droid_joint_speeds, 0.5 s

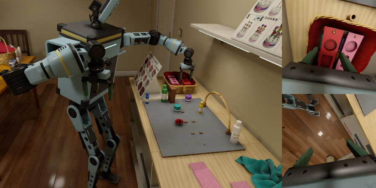R joints 97 81 -62 132 -75 107 -47, 297 -364 1140, 0 0 -100, 99 17 0, 110. L joints 104 65 -113 64 101 -71 118, 478 587 933, 0 0 -100, -85 -52 0, 72. Torso joints 499. Base. Camera 831 -1059 1576, -37 82 -44, 90 43 3

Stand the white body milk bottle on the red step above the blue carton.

[0.00, 0.00, 0.00, 0.00, 0.00, 0.00, 0.00, 0.00, 0.16, -0.04, 0.12, 0.27, -0.11, -0.21, -0.56, 0.40, 0.000, 0.000, 0.000, 0.000]
